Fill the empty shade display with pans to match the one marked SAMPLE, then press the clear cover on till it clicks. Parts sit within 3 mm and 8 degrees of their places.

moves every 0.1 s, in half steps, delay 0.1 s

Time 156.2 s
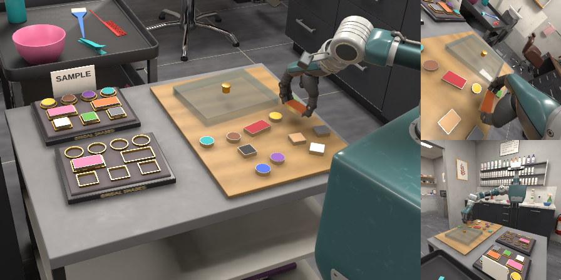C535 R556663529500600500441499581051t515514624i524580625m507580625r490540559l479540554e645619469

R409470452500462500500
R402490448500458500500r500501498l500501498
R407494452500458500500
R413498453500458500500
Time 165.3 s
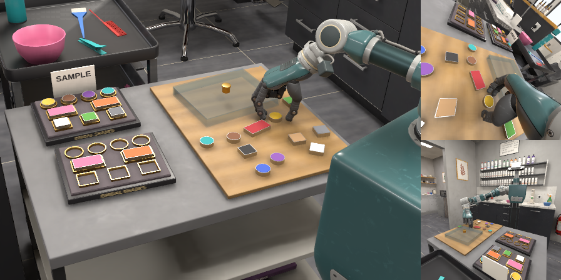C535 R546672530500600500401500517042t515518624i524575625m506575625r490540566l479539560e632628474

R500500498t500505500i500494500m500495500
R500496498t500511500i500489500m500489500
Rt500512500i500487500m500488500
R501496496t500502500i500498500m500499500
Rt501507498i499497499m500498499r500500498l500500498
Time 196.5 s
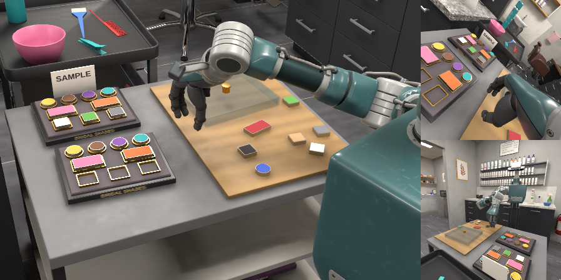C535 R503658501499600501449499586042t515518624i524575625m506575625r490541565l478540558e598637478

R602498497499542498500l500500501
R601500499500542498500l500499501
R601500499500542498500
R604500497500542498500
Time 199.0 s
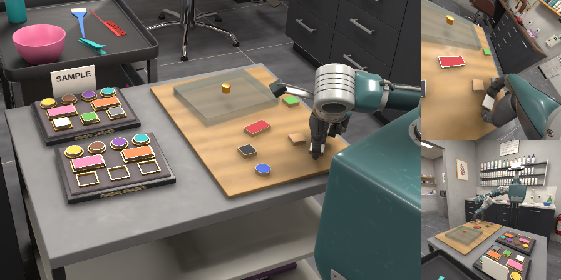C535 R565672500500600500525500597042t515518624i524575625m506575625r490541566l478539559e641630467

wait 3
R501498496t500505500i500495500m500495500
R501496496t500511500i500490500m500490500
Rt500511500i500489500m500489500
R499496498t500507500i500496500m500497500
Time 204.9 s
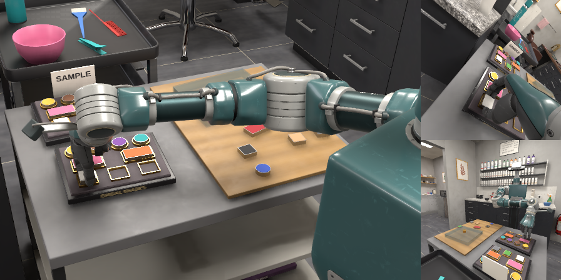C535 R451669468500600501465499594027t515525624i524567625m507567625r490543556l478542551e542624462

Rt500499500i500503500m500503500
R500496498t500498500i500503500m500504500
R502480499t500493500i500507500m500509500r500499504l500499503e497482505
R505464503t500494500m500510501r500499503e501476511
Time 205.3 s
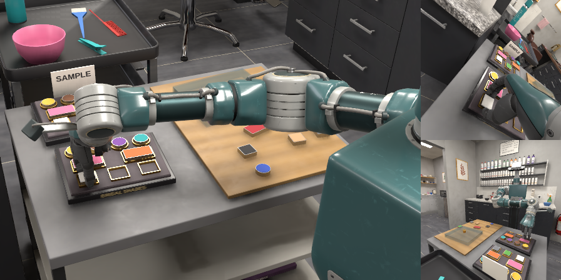C535 R451668468500600500465500594034t515522625i524571626m507572625r490543556l478542551e542623463

R523450516t500496500i500504500m500505500r500498507l501498506
R545448532m500501500r500499504l500499503
R570460551m500498500l500500503
R585480563498498500500r500500502l500500502
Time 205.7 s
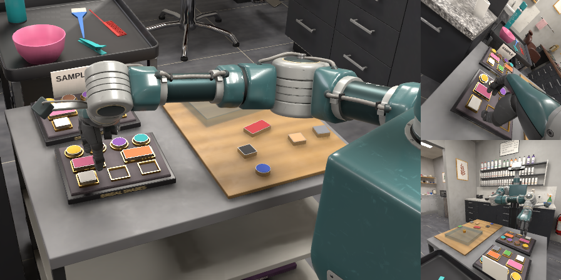C535 R459658474500600501465499594043t515518625i524575625m507576625r490541562l478540556e549619470

R594494569e595502555
R594498567r500500502e599500550
R592498567500498500500r500500502l501500501e599500542
R590500566500496500500e599502533
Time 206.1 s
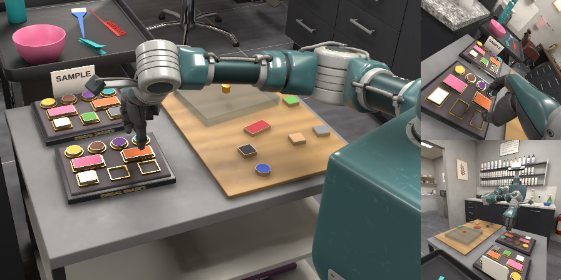C535 R475658486500600500464500593042t515518625i524575625m507575625r490541564l478540558e564620478

R592500567500496498500e602498528
R592500567500496498500r500499501l500499501e597492523
R592498567e599492517
R592498569500498500500e598490511
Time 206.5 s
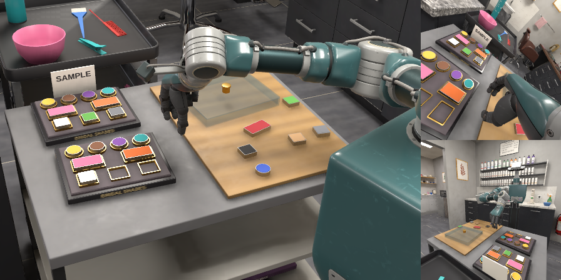C535 R494658500500600500461500592042t515518625i524575625m507575625r490540566l479539559e584619484

R592500567500496500500
R592498567
R592498567500498500500
R592498569500498500500
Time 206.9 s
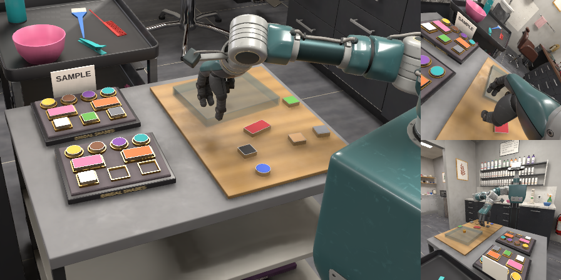C535 R512658514500600500460500591042t515518625i524575625m507575625r490540566l479539560e603617485

R592500569e582480488
R594500567500496500500
R592498567
R592498567
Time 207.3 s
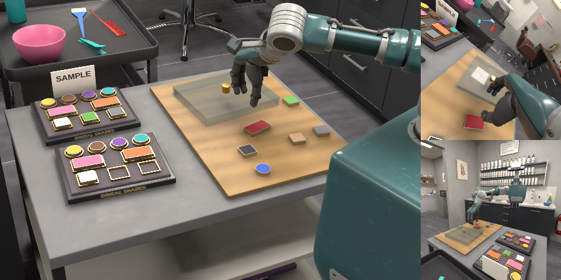C535 R533658530500600500457500590042t515518625i524575625m507575625r490540566l479539560e624613482

R592500569500498500500
R590504566
R580514558
R563524545
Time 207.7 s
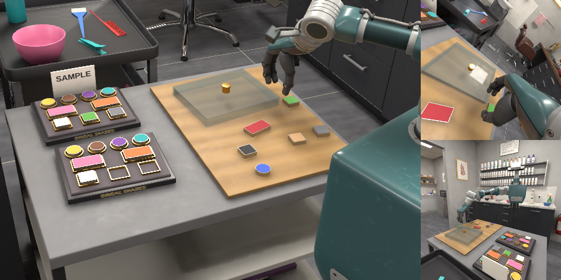C535 R549659542500600499456501590042t515518625i524575625m507575625r490540566l479539560e631611479

R537530526
R516530508
R502520499
hold
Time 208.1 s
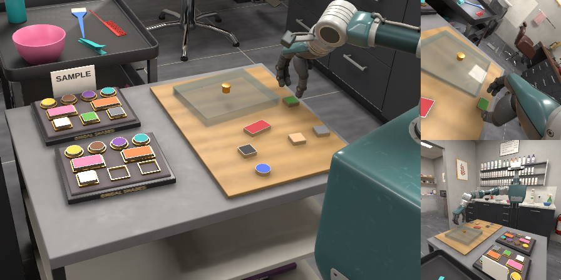C535 R556665547500600499456501590042t515518625i524575625m507575625r490540566l479539560e635612477

R500498498502498500500
R501498496
hold
hold
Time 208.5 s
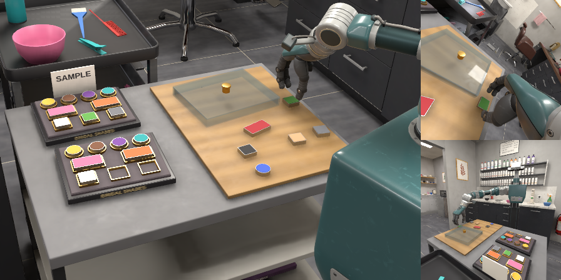C535 R556665547500600500456500590042t515518625i524575625m507575625r490540566l479539560e635612477

R499498498
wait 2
R502510500
R504520501
R504530501
R502528499
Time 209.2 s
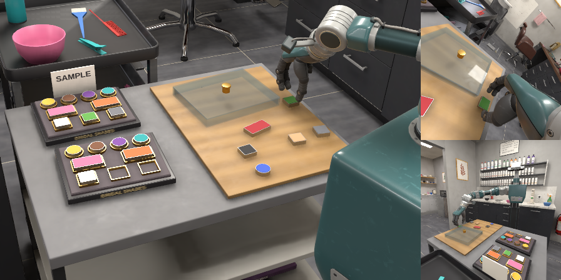C535 R556667548500600500456500590042t515518625i524575625m507575625r490540566l479539560e635613477

R500524498e495502503
R500516498
R500508498
hold
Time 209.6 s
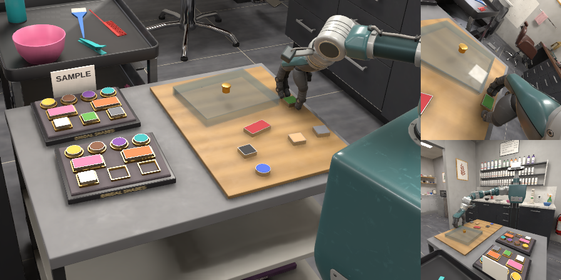C535 R557672548500600500455500590042t515518625i524575625m507575625r490540566l479539560e635613477

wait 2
Ri499500500
Rm500501500
Ri499501500
Rt501501500
hold
R501502496t500506500i500495500m500495500
R501498496t500512500i500489500m500489500
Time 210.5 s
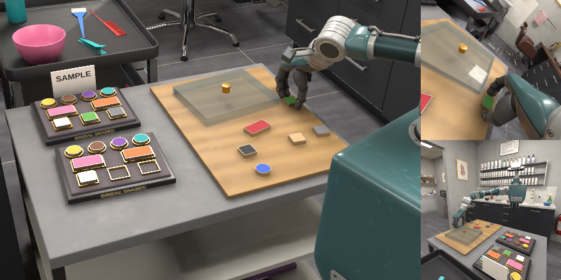C535 R557672548500600500455500590042t515518624i523575625m507575625r490540566l479539560e635613477

R501494496t500512500i500488500m500488500
Rt500502500i500499500m500499500
Rt501507498i500499499m500499499r500501499l500500499
Rt501513496i500497498m499497497r500500497l501500497
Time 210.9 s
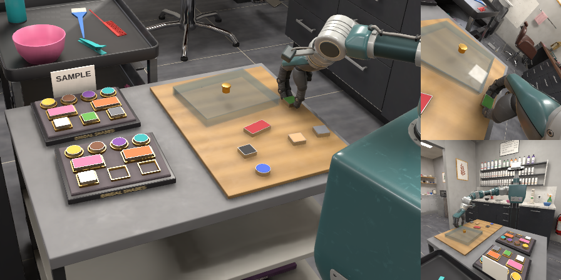C535 R557672548500600500456500590028t515525625i523568626m507568626r490540566l478539560e635613477

Rt501514496i499494498m499494497
R500498498i499492499m499492498r500500497l501501497
R500488498m500492498r500500497l501501497
R500472498i499492498r500500497
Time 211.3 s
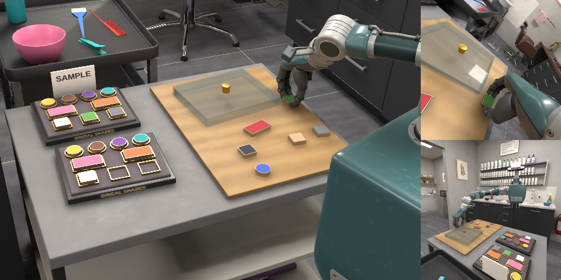C535 R557672548500600500456500590025t515527624i523568625m506568625r490540563l479539556e635613477

R490452489t501513497r500500497l500500498
R477436478m500494498r500500497l500500498
R453438459500502500500
R430454443
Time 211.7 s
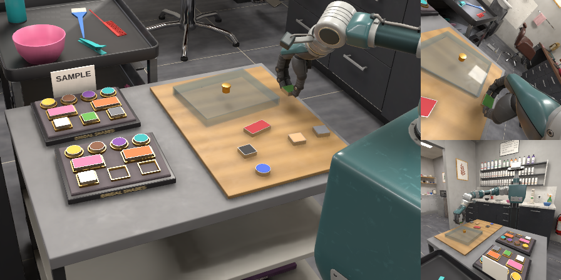C535 R553660545500600500456500590025t515527624i523567625m506567625r491540559l479540553e634611478

R415478429500502498500i500494499r499501498l500501499
R410492424500502498500
R410498424e446512519
R410500424498504500500r500501499l500501499e437510519
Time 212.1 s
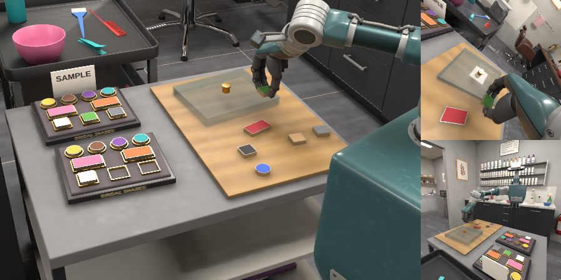C535 R538658532500600501457500590025t515527624i524567625m507567625r490541557l479541552e628613480

R410498424
R408498423500504500500
R410500424r500502499
R410498424500502500500
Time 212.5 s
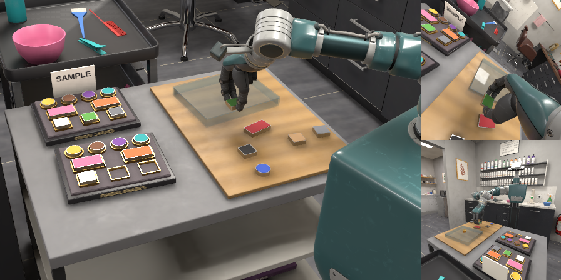C535 R517658516500600500460500592025t515527624i524567625m507567625r490542556l478541551e610617484

R412498424500502500500e412512506
R410498424500504500500e406508503
R410498424500504500500
R410498424500504500500
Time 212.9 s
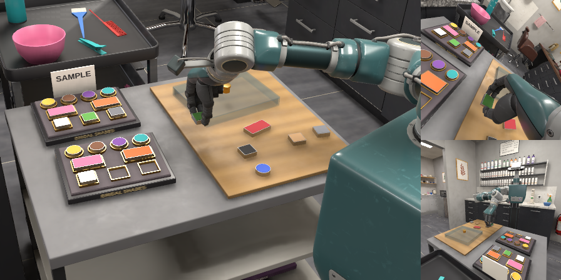C535 R502658503500600500462500592025t515527624i524567625m507567625r490543556l478542551e597618485

R410500424
R410500424500502500500e398504478
R410500424500502500500
R412498424
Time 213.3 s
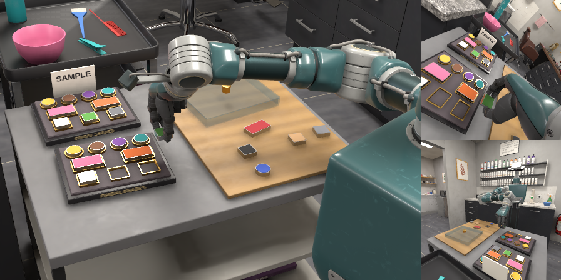C535 R481658486500600500464500593025t515527624i524567625m507567625r490543556l478542551e571620481

R417506427502502500500
R427514438
R448522454500502500500
R471528474e472508480
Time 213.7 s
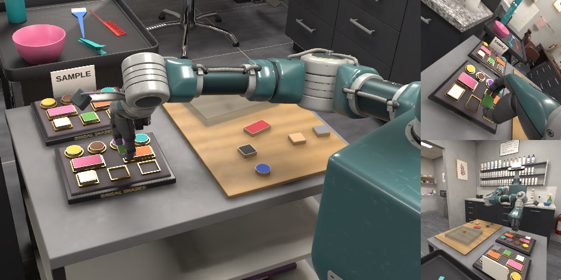C535 R467660475501600500465500594025t515527624i524567625m507567625r490543556l478542551e558622475

R490524489
R499514498
hold
hold
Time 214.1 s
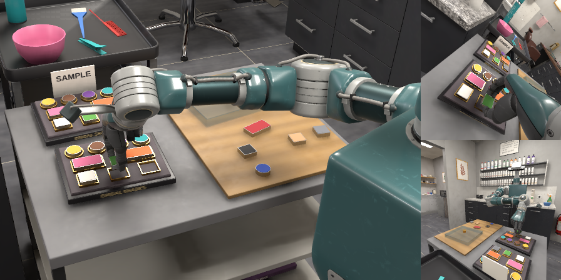C535 R465664473501600500465500594025t515527624i524567625m507567625r490543556l478542551e554623472

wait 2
R501508496
R499516496
R499520496
R499518498
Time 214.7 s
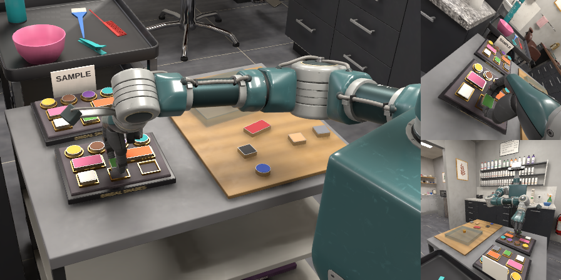C535 R465666473500600500465500594025t515527624i524567625m507567625r490543556l478542551e554624471

R500514498
R500510498
hold
R500502498
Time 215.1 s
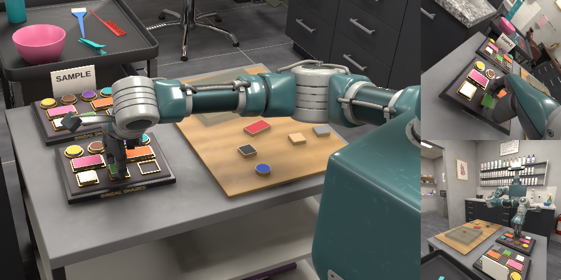C535 R465668473500600500465500594025t515527624i524567625m507567625r490543556l478542551e555625471

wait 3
Rt500507498i499497499m500497499
Rt500501500i500500501m500500501
Rt500499500i500501500m500501500
Rt500499500i500502500m500502500
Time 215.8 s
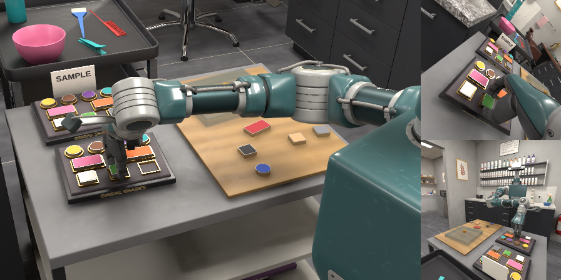C535 R465668473500600500465500594027t515525624i524568626m507567625r490543556l478542551e555625471

Rt500498500i500503500m500503500
R499496496t500498500i500503500m500504500
R501482496t500494500i500506500m500507501r500499504l500500502
R504464499l500499503
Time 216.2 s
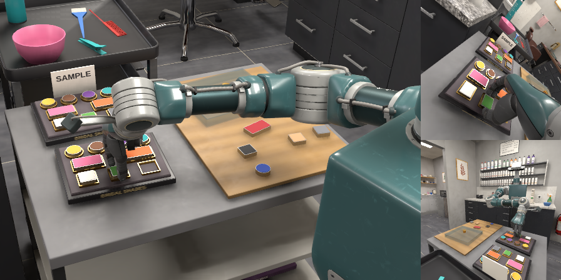C535 R465668473501600500465500594034t515522624i524572626m507572625r490543556l478542551e555625471

R523452508r500498507l501497504
R545448518l501498505e540474531
R573460531500502500500r500500503l500500503
R593478538r500500502l500500503
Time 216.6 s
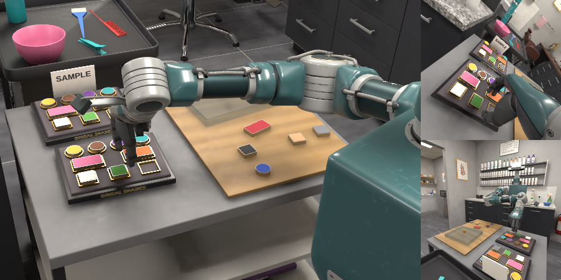C535 R471659476500600500465500594042t515518624i524575626m507575626r490541563l479539556e558622474

R603494541500504500500r500500502
R603496541l500500502
R603498541e605496525
R603498541500502498500r500499501e606488521
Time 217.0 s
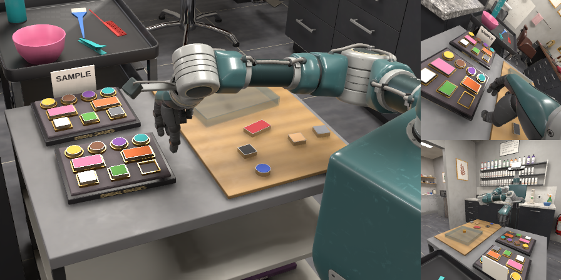C535 R494658485500600500467500594042t515518624i524575626m507575626r490541565l478539559e582622483

R603500541500504498500l501500501
R601500540500504500500
R601498540500504500500
R603500541
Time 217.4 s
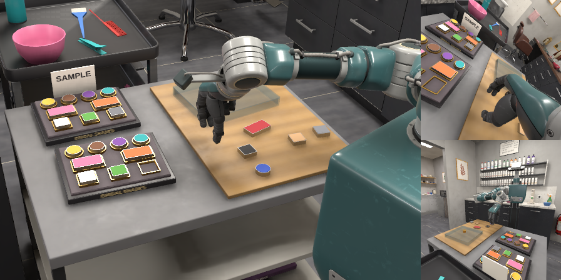C535 R512658493499600500469500595042t515518624i524575626m507575626r490540566l479539560e599620485

R603500543500504498500
R603500543e608470480
R601498540500504500500e608464474
R601498540
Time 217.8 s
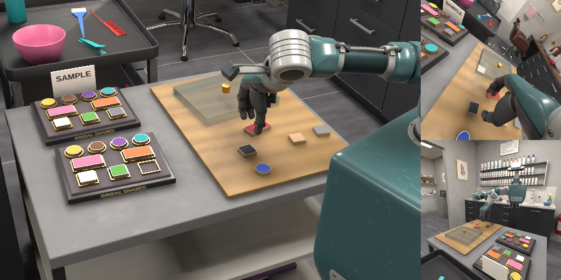C535 R533658502500600500471500596042t515518624i524575626m507575626r490540566l479539560e620616482

R601498540498504500500
R603498541
R603500541500502500500
R599504540502502500500
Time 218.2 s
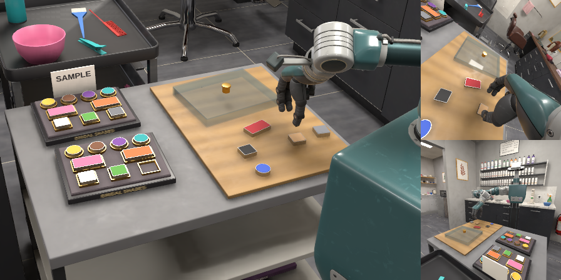C535 R553658510500600500473500596042t515518624i524575626m507575626r490540566l479539560e640609475

R586514534
R568526525500502500500
R540532514
R515530506
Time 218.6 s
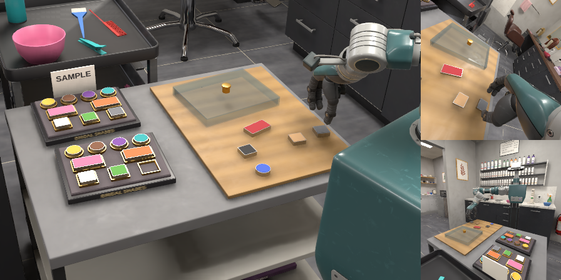C535 R569662517500600500474500597042t515518624i524575626m507575626r490540566l479539560e653602466

R500518498
R499508498
hold
hold
